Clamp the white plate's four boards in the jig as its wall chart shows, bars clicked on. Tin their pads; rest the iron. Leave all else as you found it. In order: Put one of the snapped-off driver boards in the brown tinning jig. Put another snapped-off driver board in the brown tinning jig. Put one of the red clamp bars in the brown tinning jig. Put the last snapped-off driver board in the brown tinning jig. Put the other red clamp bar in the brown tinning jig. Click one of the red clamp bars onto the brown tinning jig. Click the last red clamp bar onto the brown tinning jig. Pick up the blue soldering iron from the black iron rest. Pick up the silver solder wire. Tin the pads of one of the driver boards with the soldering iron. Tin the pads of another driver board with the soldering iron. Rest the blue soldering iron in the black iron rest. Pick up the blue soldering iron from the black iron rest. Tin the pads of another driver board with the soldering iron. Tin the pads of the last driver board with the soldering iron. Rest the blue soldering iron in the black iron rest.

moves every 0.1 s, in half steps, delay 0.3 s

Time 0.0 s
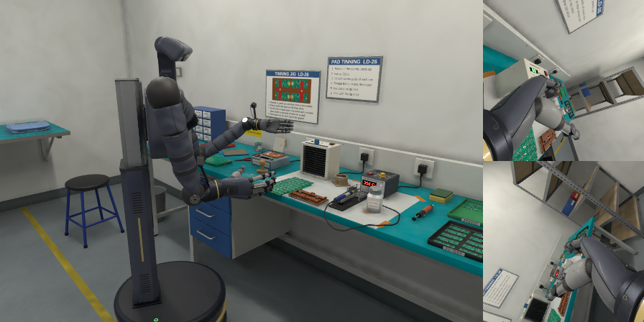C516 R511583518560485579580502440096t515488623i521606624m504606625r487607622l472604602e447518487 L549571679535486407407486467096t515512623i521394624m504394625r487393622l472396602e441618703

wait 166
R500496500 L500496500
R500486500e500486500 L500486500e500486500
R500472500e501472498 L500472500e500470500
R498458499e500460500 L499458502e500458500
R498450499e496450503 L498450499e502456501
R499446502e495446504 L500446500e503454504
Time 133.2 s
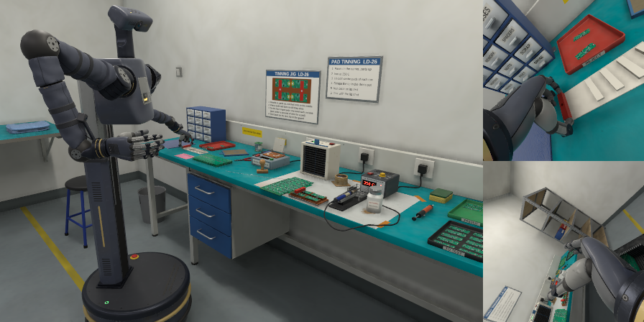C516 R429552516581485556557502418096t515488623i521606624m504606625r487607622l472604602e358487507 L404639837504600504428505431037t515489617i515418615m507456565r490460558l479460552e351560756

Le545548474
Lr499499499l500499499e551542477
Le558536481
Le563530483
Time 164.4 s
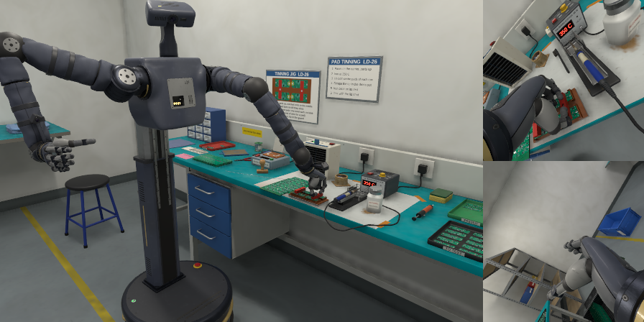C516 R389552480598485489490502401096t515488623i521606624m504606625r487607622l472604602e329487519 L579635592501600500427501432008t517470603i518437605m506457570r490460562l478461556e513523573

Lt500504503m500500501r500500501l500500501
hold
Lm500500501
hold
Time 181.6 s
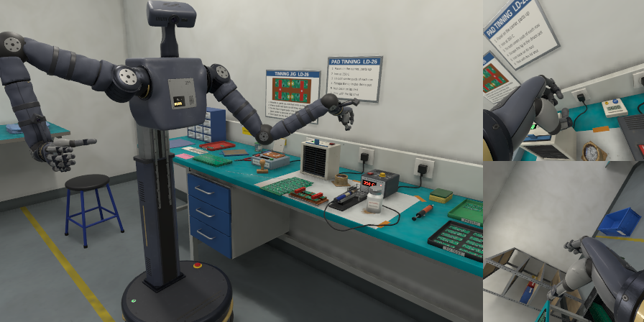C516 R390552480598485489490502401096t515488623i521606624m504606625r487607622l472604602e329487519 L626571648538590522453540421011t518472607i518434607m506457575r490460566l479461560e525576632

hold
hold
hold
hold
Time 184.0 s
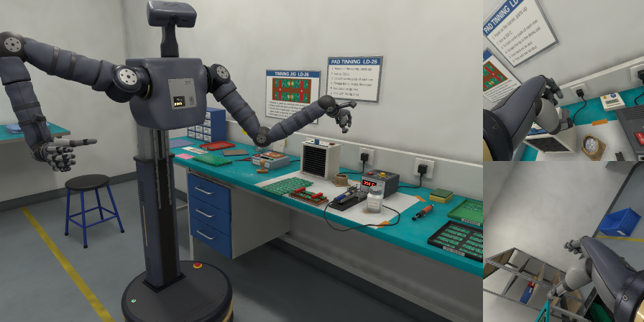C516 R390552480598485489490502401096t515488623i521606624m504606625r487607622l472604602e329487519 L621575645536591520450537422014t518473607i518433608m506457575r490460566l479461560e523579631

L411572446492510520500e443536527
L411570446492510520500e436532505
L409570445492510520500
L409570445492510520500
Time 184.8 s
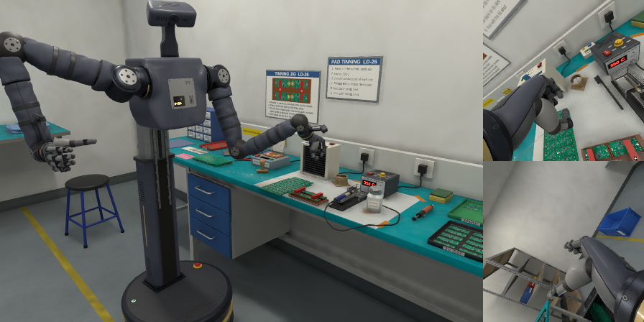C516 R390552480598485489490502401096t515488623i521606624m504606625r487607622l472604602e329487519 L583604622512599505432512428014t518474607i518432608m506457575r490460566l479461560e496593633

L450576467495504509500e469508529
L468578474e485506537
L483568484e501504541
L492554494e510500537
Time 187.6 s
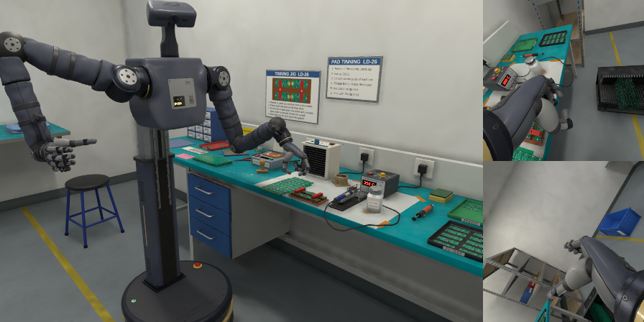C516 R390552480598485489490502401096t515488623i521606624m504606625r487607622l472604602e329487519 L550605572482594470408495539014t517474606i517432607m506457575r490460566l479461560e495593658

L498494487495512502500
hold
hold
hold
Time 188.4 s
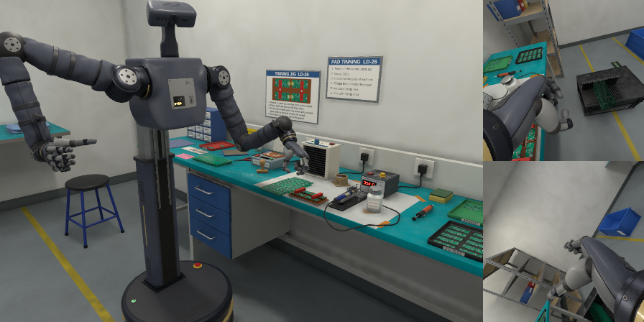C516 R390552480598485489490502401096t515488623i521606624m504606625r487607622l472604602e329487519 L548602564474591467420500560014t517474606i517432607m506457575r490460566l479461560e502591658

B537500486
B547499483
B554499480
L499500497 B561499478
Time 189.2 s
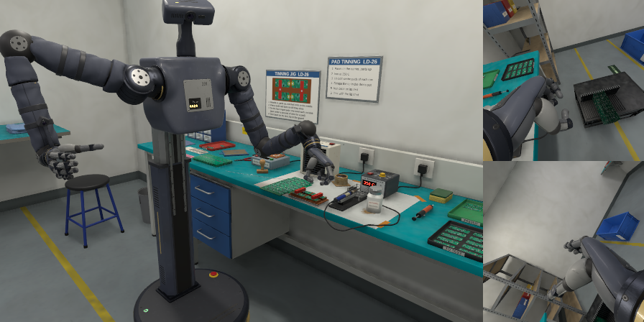C516 R401552461597485482482502402096t515488623i521606624m504606625r487607622l472604602e343487506 L565602532472591468425500566014t517474606i517432607m506457575r490460566l479461560e525591632

R497500501 B563499479
B558499480
B551499482
B543499484
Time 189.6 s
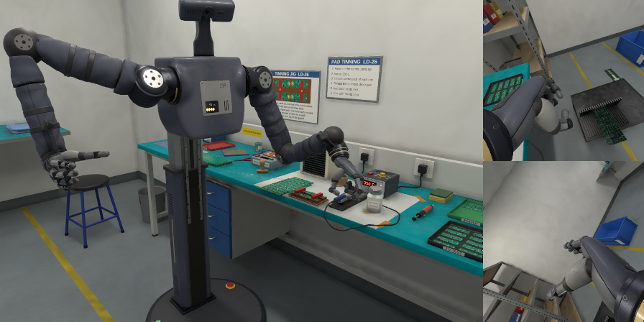C516 R411552442596485475475502403096t515488623i521606624m504606625r487607622l472604602e356487492 L580602501469591471430500572014t517474606i517432607m506457575r490460566l479461560e546591604

R498498504 L498498504 B533499489
B522500493
B511500498
B503500502
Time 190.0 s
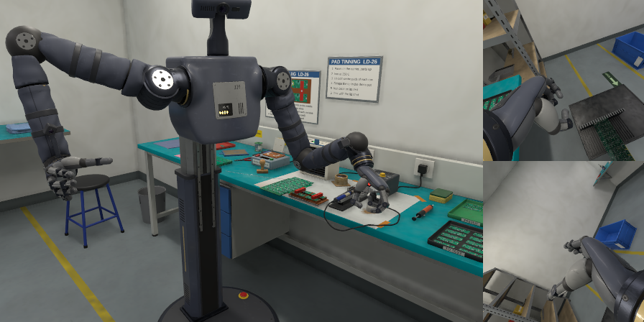C516 R417552428594485470470502405096t515488623i521606624m504606625r487607622l472604602e365487480 L588602478468591473434499575014t517474606i517432607m506457575r490460566l479461560e561591581

B499500507
B499500513
B500500521
R504502497 L503502499 B500500528
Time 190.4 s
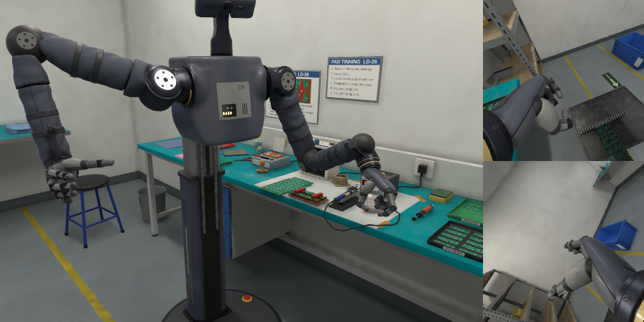C516 R419552425594485470470502405096t515488623i521606624m504606625r487607622l472604602e368487476 L591602474468591473434500575014t517474606i517432607m506457575r490460566l479461560e565591575

B500500535
R502498501 L501500503 B500500540
B500500546
L501500503 B500500552
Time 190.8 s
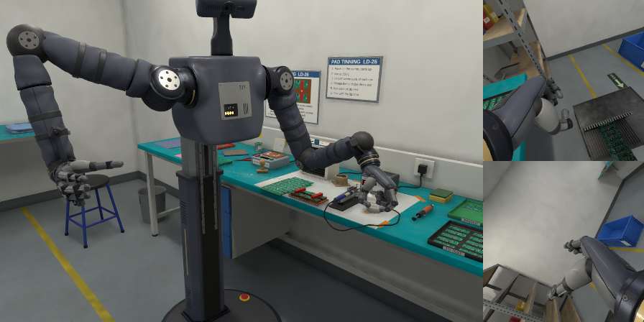C516 R427552421596485476476502403096t515488623i521606624m504606625r487607622l472604602e372487470 L595602483470591470429500571014t517474606i517432607m506457575r490460566l479461560e563591581

R503500499 L502500501 B500500558
B500500563
B500500567
B500500571
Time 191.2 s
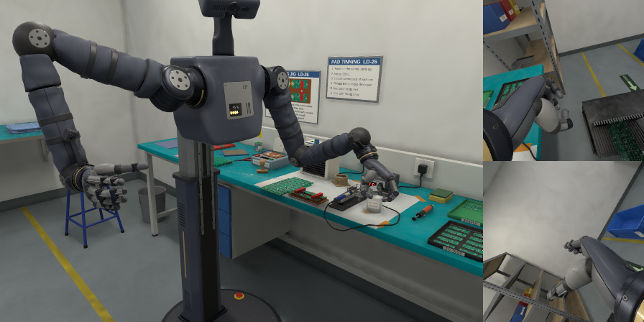C516 R446552416598485490490502401096t515488623i521606624m504606625r487607622l472604602e384487457 L604602501474591466420500560014t517474606i517432607m506457575r490460566l479461560e559591592

R500500500 B500500575
L501500503 B500500578
B500500581
B500500583
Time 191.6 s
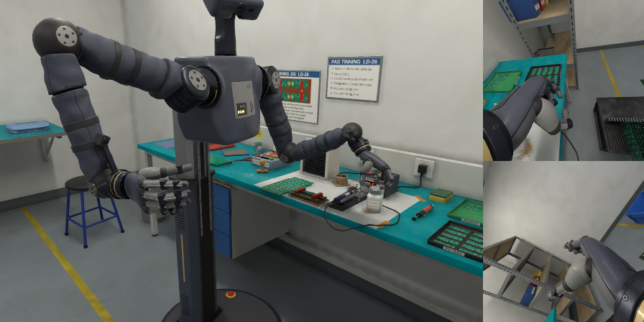C516 R474552413598485510510502401096t515488623i521606624m504606625r487607622l472604602e404487441 L611602528482591462410500543014t517474606i517432607m506457575r490460566l479461560e549591608

B500500585
B500500586
B500500587
B500500587
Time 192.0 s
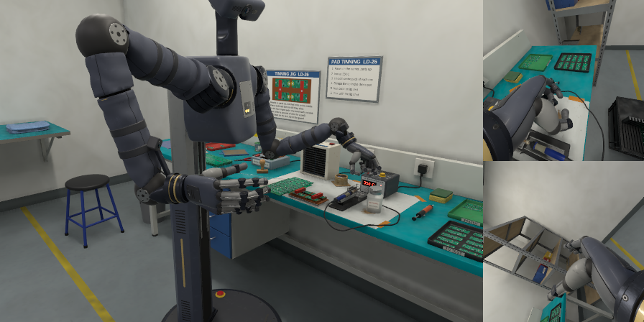C516 R508552416593485533534502406096t515488623i521606624m504606625r487607622l472604602e432487427 L613602561491591459402500520014t517474606i517432607m506457575r490460566l479461560e533591624

B500500586
B500500585
R499500502 B500500584
B500500582
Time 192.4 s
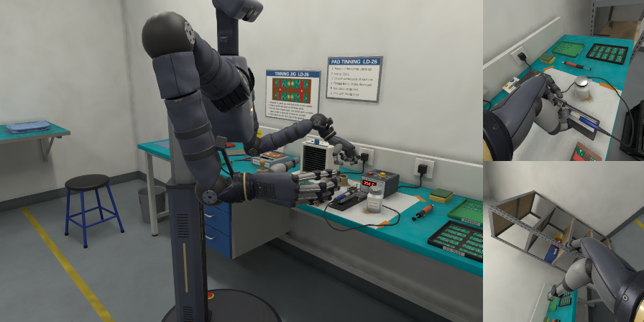C516 R541552429582485556557502418096t515488623i521606624m504606625r487607622l472604602e465487420 L606602596502591458400500494014t517474606i517432607m506457575r490460566l479461560e513591636

B500500579
B500500575
B500500572
B500500568
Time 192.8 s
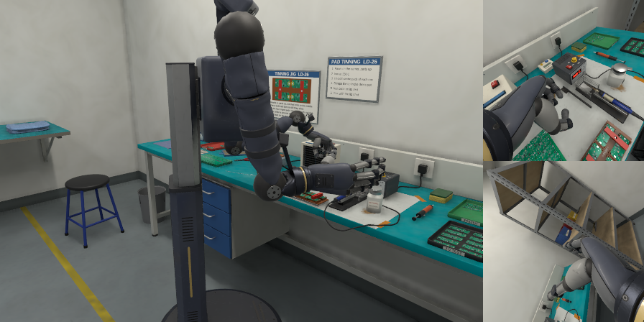C516 R569552449565485574575502434096t515488623i521606624m504606625r487607622l472604602e498487421 L591602626513591460405500470014t517474606i517432607m506457575r490460566l479461560e490591642

L501500498 B500500563
B500500558
B500500553
R499500497 B500500547
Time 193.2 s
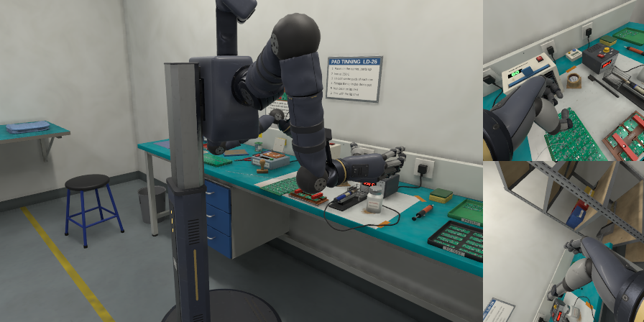C516 R588552470548485586587502451096t515488623i521606624m504606625r487607622l472604602e525487429 L572602649521591463413500450014t517474606i517432607m506457575r490460566l479461560e470591644

B500500541
B500500535
B500500529
L501500498 B500500522
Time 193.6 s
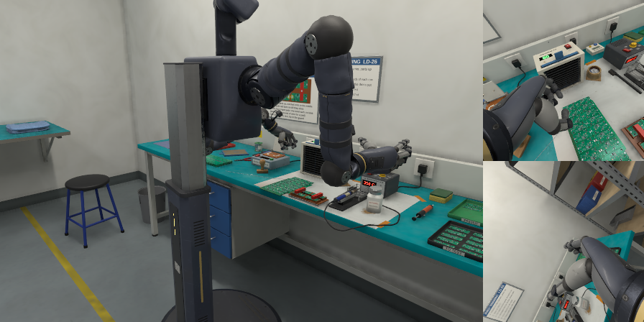C516 R599552488535485593594502465096t515488623i521606624m504606625r487607622l472604602e544487438 L557602662526591467422500438014t517474606i517432607m506457575r490460566l479461560e456591641

B500500515
R499500497 B500500508
hold
hold
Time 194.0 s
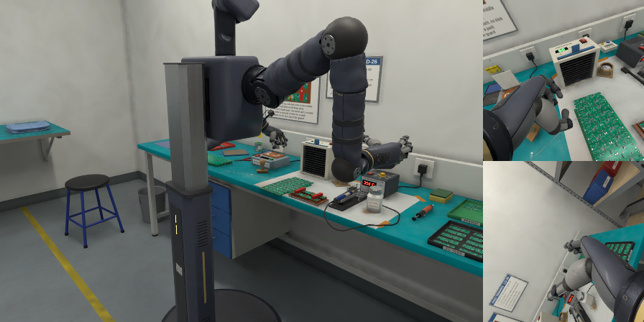C516 R603552498527485595596502473096t515488623i521606624m504606625r487607622l472604602e554487445 L548602668529591469427500432014t517474606i517432607m506457575r490460566l479461560e448591639

hold
hold
hold
hold
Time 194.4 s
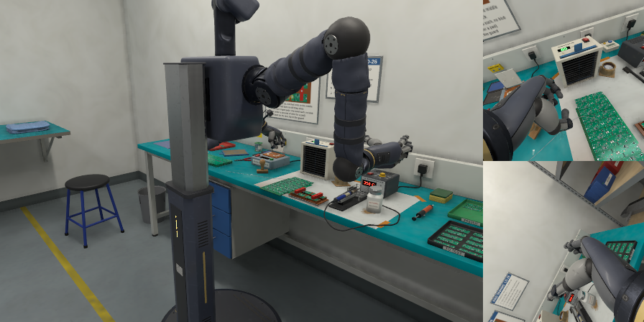C516 R604552499526485595596502474096t515488623i521606624m504606625r487607622l472604602e555487446 L547602669529591469428500431014t517474606i517432607m506457575r490460566l479461560e447591639

hold
hold
hold
hold
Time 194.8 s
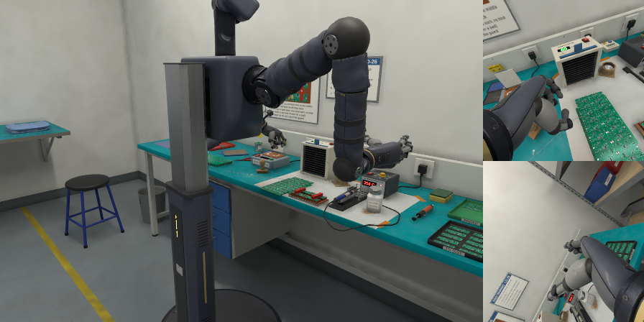C516 R604552499527485595596502474096t515488623i521606624m504606625r487607622l472604602e555487446 L547602669529591469427500431014t517474606i517432607m506457575r490460566l479461560e447591639

hold
hold
hold
hold
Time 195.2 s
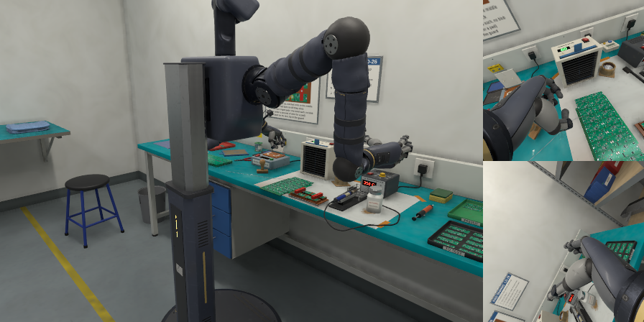C516 R604552499527485595596502473096t515488623i521606624m504606625r487607622l472604602e555487446 L547602669529591469427500431014t517474606i517432607m506457575r490460566l479461560e447591639

hold
hold
hold
hold
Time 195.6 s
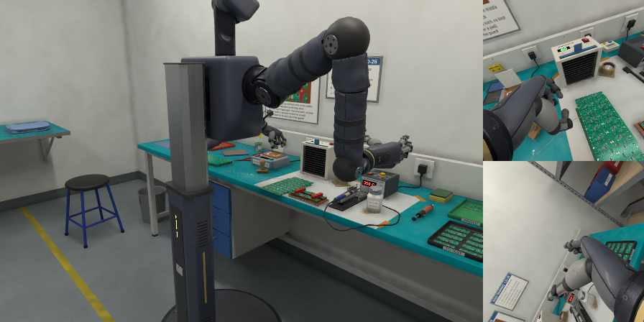C516 R604552499527485595596502473096t515488623i521606624m504606625r487607622l472604602e555487446 L547602669529591469427500431014t517474606i517432607m506457575r490460566l479461560e447591639

hold
hold
hold
hold
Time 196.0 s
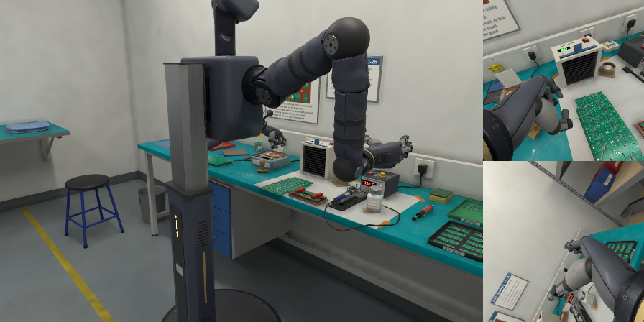C516 R604552499527485595596502473096t515488623i521606624m504606625r487607622l472604602e555487446 L547602669529591469427500431014t517474606i517432607m506457575r490460566l479461560e447591639

hold
hold
hold
hold
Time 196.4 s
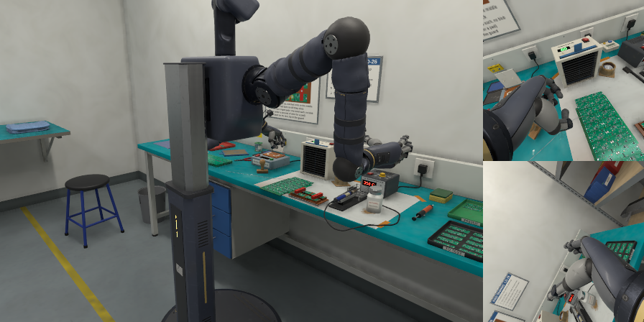C516 R604552499527485595596502473096t515488623i521606624m504606625r487607622l472604602e555487446 L547602669529591469427500431014t517474606i517432607m506457575r490460566l479461560e447591639

hold
hold
hold
hold
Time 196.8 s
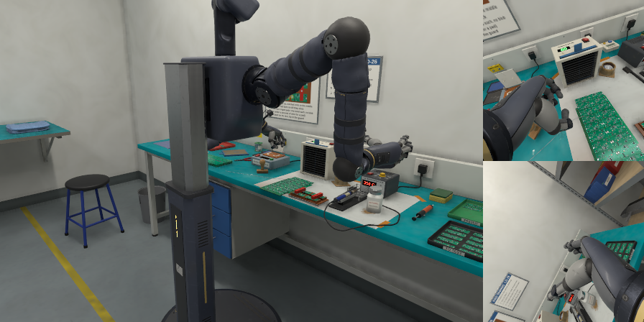C516 R604552499527485595596502473096t515488623i521606624m504606625r487607622l472604602e555487446 L547602669529591469427500431014t517474606i517432607m506457575r490460566l479461560e447591639

hold
hold
hold
hold
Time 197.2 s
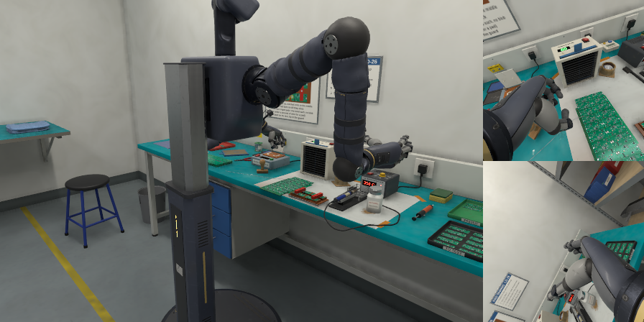C516 R604552499527485595596502473096t515488623i521606624m504606625r487607622l472604602e555487446 L547602669529591469427500431014t517474606i517432607m506457575r490460566l479461560e447591639

hold
hold
hold
hold
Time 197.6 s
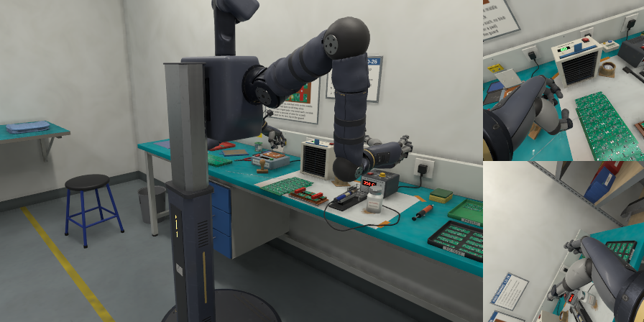C516 R604552499527485595596502473096t515488623i521606624m504606625r487607622l472604602e555487446 L547602669529591469427500431014t517474606i517432607m506457575r490460566l479461560e447591639

hold
hold
hold
hold
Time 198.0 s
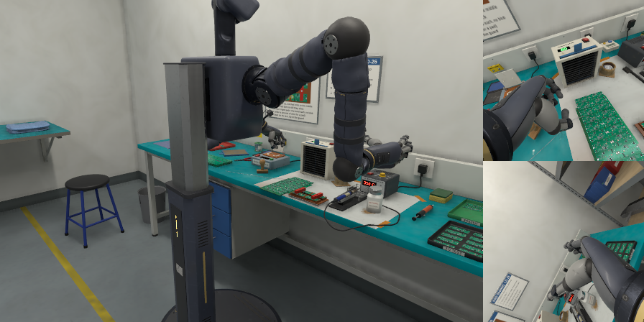C516 R604552499527485595596502473096t515488623i521606624m504606625r487607622l472604602e555487446 L547602669529591469427500431014t517474606i517432607m506457575r490460566l479461560e447591639

hold
hold
hold
hold
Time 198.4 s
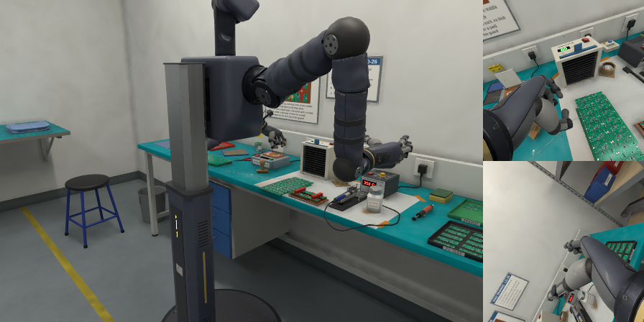C516 R604552499527485595596502473096t515488623i521606624m504606625r487607622l472604602e555487446 L547602669529591469427500431014t517474606i517432607m506457575r490460566l479461560e447591639

hold
hold
hold
hold
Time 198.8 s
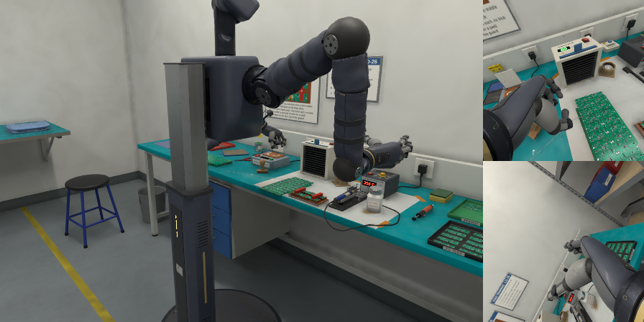C516 R604552499527485595596502473096t515488623i521606624m504606625r487607622l472604602e555487446 L547602669529591469427500431014t517474606i517432607m506457575r490460566l479461560e447591639

hold
hold
hold
hold
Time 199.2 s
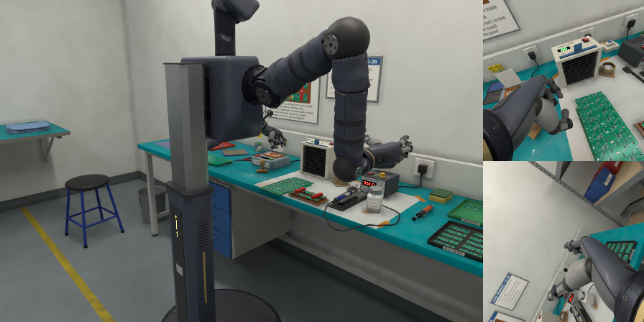C516 R604552499527485595596502473096t515488623i521606624m504606625r487607622l472604602e555487446 L547602669529591469427500431014t517474606i517432607m506457575r490460566l479461560e447591639

hold
hold
hold
hold
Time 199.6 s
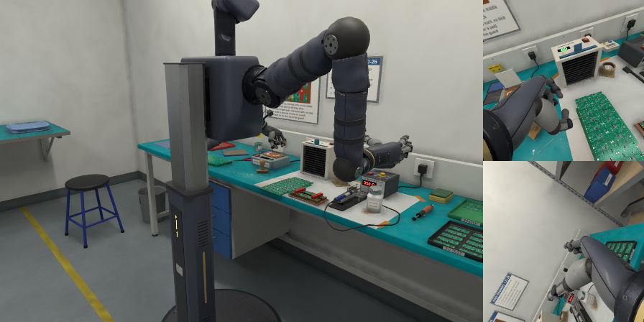C516 R604552499527485595596502473096t515488623i521606624m504606625r487607622l472604602e555487446 L547602669529591469427500431014t517474606i517432607m506457575r490460566l479461560e447591639

hold
Ri501500500r500492501l500499501
Ri502500500m501500500r500462496l502480507
Rm502500500r502438471l505448498
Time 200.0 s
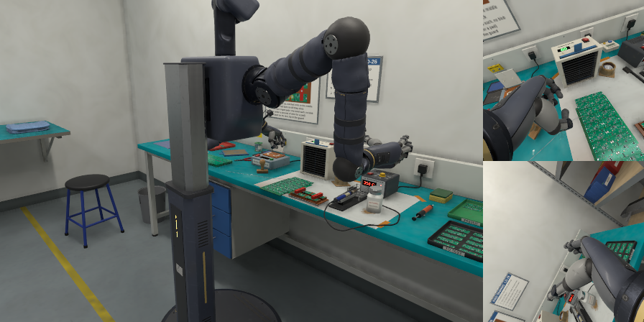C516 R604552499527485595596502473096t515488623i521606624m504606625r487607622l472604602e555487446 L547602669529591469427500431014t517474606i517432607m506457575r490460566l479461560e447591639

Ri502500500m502500500r503449450l507439471
Rr503477452l505461452
Rl502488465
Rr500500492l500501484
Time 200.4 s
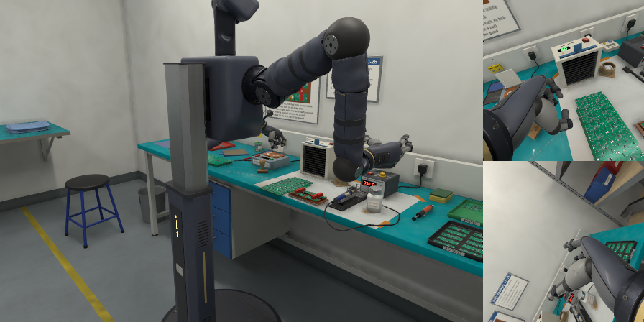C516 R604552499527485595596502473096t515488623i523605624m505606625r488551604l475563606e555487446 L547602669529591469427500431014t517474606i517432607m506457575r490460566l479461560e447591639

Rr500500498
Rl500501497
R502502505499498502500
R503508511500496504500
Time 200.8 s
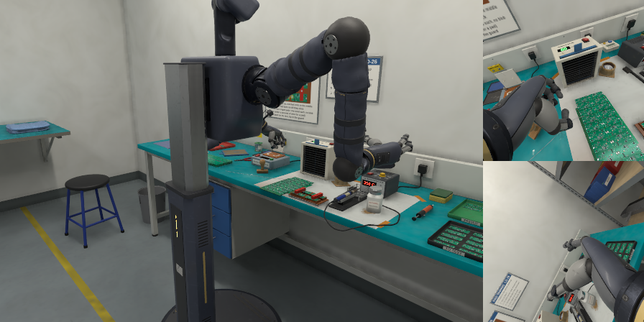C516 R604552499527485595596502473096t515488623i524605624m506606625r490540567l479539562e555487446 L547602669529591469427500431014t517474606i517432607m506457575r490460566l479461560e447591639

R507516517499494506500
R509526525497492510500
R511534535497490514500
R510540541495488518500
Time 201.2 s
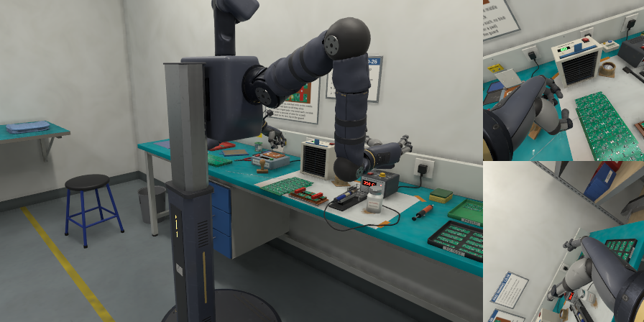C516 R604553500525486596597504475096t515488623i524605624m506606625r490540566l478539560e556487446 L547602669529591469427500431014t517474606i517432607m506457575r490460566l479461560e447591639

R510546550493486521500e513522498
R511552557492484523500
R510556564491482525500
R508562567488480528500
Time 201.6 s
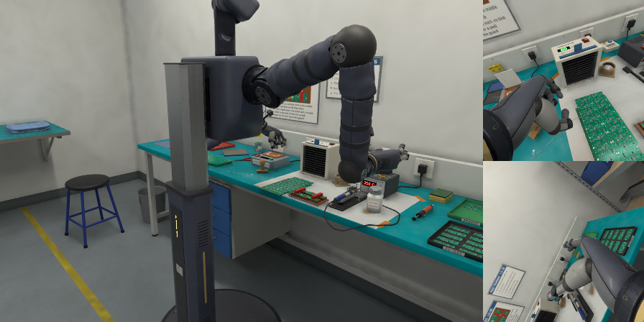C516 R606561508518491598598514483096t515488623i524605624m506606625r490540566l478539560e559491447 L547602669529591469427500431014t517474606i517432607m506457575r490460566l479461560e447591639

R506562571485480528500
R499564574482480529500
R496564577482478529500
R494562576480478530500
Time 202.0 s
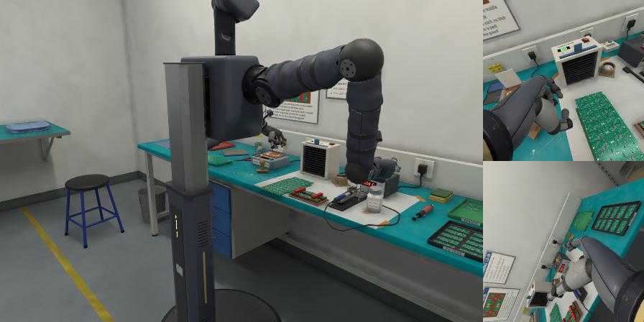C516 R608574522505500600595532495096t515488623i524605624m506606625r490540566l478539560e564497447 L547602669529591469427500431014t517474606i517432607m506457575r490460566l479461560e447591639

R492562575478480529500
R489558573476482528500
R488554570474482527500
R487548563474484525500
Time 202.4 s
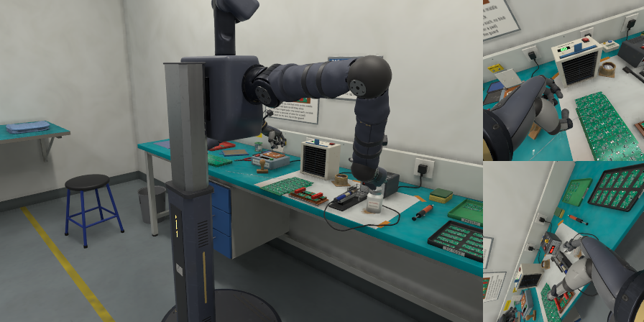C516 R606588539488512599586552504096t515488623i524605624m506606625r490540566l478539560e570506449 L547602669529591469427500431014t517474606i517432607m506457575r490460566l479461560e447591639

R487544559472486524500
R487538554470486523500
R488532548469488520500e521548525
R492528541470492518500e518552525
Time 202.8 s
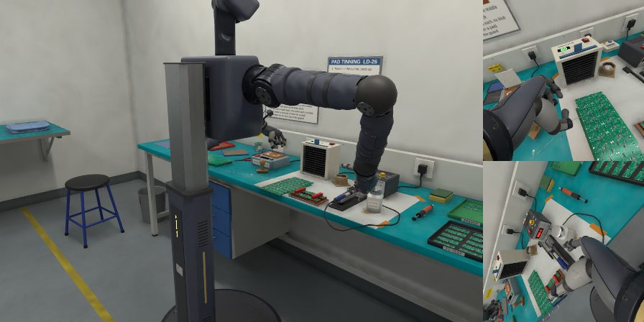C516 R603600553473525593573568503096t515488623i524605624m506606625r490540566l478539560e576517453 L547602669529591469427500431014t517474606i517432607m506457575r490460566l479461560e447591639

R491524534470494518500e517550527
R494514529471494516500e515548528
R494508524472496515500e513544527
R492506519473498513500e512542529
